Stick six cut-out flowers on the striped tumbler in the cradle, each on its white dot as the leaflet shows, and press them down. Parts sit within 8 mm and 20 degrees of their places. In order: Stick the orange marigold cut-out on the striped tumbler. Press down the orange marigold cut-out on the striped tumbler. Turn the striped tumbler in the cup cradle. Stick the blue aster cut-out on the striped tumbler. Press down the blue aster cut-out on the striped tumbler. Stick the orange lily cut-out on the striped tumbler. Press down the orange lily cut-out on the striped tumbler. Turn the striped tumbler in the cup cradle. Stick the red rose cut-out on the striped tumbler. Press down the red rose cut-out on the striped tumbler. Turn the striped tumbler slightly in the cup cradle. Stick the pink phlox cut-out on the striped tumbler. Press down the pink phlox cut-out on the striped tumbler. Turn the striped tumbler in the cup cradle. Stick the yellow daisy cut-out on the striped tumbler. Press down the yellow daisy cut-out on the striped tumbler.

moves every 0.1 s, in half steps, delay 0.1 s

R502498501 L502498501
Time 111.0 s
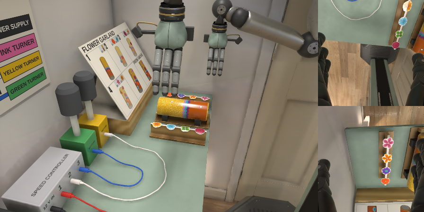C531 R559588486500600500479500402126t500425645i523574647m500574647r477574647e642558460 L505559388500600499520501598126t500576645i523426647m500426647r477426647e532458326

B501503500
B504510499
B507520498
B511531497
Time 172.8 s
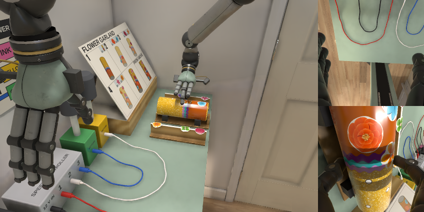C531 R523619452481565426484424437069t500453645i523596635m500540644r477598633e572511461 L458559322500600499525501597126t500576645i523426647m500426647r477426647e481458258

Ri500494504m500484494r500493505
Ri500493504r500493504
Ri500493504r500493504
Ri500494503m500485497r500493504
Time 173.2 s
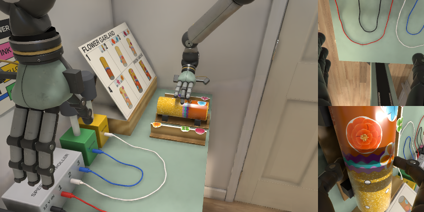C531 R523619452481565426484424437069t500453645i523589640m500539641r477590639e572511461 L458559322500600499525501597126t500576645i523426647m500426647r477426647e481459258

Ri500494503r500493504
R502498499i500495503r500493504
R502494499i500495502
R501492496504500499500
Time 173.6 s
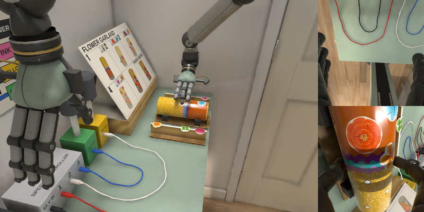C531 R523619452481565426484424437069t500453645i523581644m500539641r477582643e572511461 L458559322500600499525501597126t500576645i523426647m500426647r477426647e481459258

R502492494511500497500
R502492494520500495500
R502492494526500495500
R502492492533500492500
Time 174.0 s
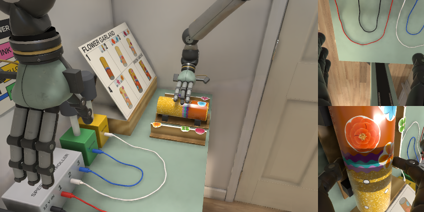C531 R523618452483571432482430431068t500452645i523578645m500538641r477580645e577507464 L458559322500600499525501597126t500576645i523426647m500426647r477426647e481458258

R500492492542500491500
R498492491546500490500
R499492489549500488500
R499494489551500487500t500510499m500488498r500499500
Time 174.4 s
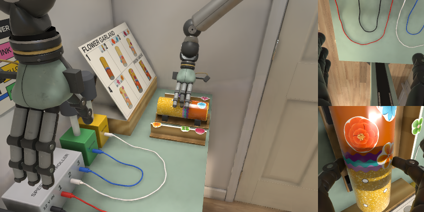C531 R523618451489589455478454414067t500452645i523578645m500538641r477580645e584500469 L458559322500600499525501597126t500576645i523426647m500426647r477426647e481458258

R499496489551500487500
R498498491546500490500
R500498492540500490500
R502498494533500492500
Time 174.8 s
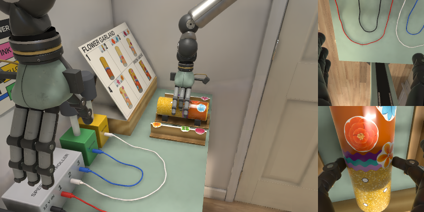C531 R523617449497599489476489404067t500453645i523578645m500538641r477578645e582498469 L458559322500600499525501597126t500576645i523426647m500426647r477426647e481458258

R502498494526500495500
R501500496518500496500
R502508499
R502510501502500499500t500505500m500493500
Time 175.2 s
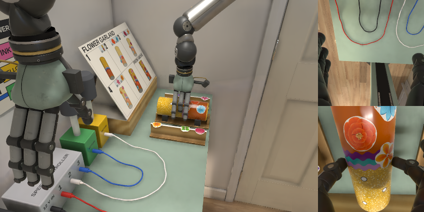C531 R522617449502600509476509403065t500454645i523578645m500537640r477578645e576501467 L458559321500600499525501597126t500576645i523426647m500426647r477426647e481458258

Rt500501500m500500501
Rt500500501m500501502
Rm500501502
Rt500499500m500500502
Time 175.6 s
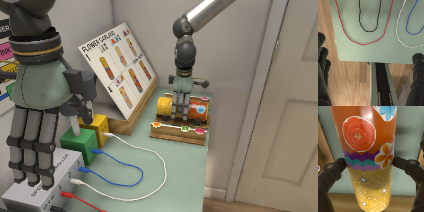C531 R522618449502599510475510404069t500453645i523578645m500540641r477578645e576501467 L458559321500600499525501597126t500576645i523426647m500426647r477426647e481459258

Rt500499500m500499503
Rt500497500m500500505
Rm500500505
Rm500499504
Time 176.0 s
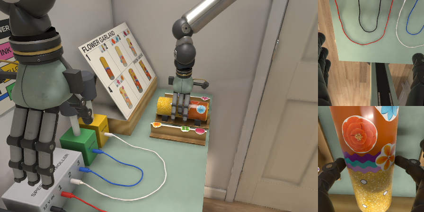C531 R522618449502599510476510404074t500452645i523578645m500543644r477578645e575502466 L458559322500600499525501597126t500576645i523426647m500426647r477426647e481458258

Rt500501500m500498503
hold
Rt500502500m500497501
Rt500503500m500497500
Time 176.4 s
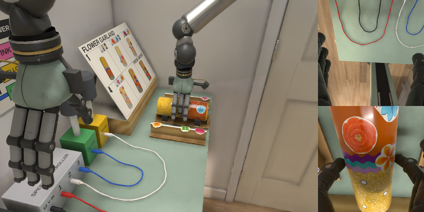C531 R522618449502600510476510404074t500451645i523578645m500543649r477578645e575502466 L458559322500600499525501597126t500576645i523426647m500426647r477426647e481458258

Rt500503500m500497499
Rt500491500i500520488m500505498r500519489
R502492499i500524485m500501498r500524485
R503480497498500499500t500496500i500517490m500494498r500516490
R501468496494500500500t500505500i500499501m500486498r500502499
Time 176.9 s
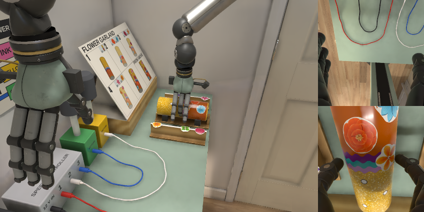C531 R523618449502600510476510404081t500446646i523596634m500545647r477597634e576501467 L458559322500600499525501597126t500576645i523426647m500426647r477426647e481458258

R501456498491500502500t500495499i500504496m500500499r500504496
R502450501491500504500t500498499m500504499
R503448503489500503500t500500499i500507494m500507500
R506454493491500502500t500506500
